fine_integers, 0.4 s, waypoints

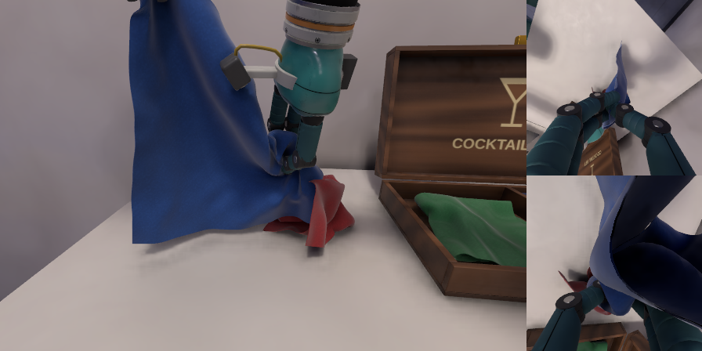R 509 9 107, 36 14 -92, 86 34 38, 0, tips 0 -2 145, 12 4 148, -12 2 146. L 448 139 289, 11 -16 -98, 83 56 0, 0, tips 0 -2 143, 12 -1 145, -12 -6 149. Base. Head 6 22. Camera 200 9 214, 92 9 -37, 10 -99 0
50912,897,10731,16210,23831,4684,0,0,-158,14471,1152,351,14818,-1151,180,14640,44767,13866,28853,13880,26156,-1355,0,0,-166,14336,1152,-112,14502,-1152,-560,14854,0,0,0,1011,3812

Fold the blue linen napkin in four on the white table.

50914,898,10733,16231,23819,4686,3754,0,-3170,14595,1152,2746,14769,-1151,3164,14665,44767,13872,28858,13869,26178,-1337,0,0,-2173,13034,1152,1403,13690,-1152,1730,13614,-11,-1,0,1007,3812
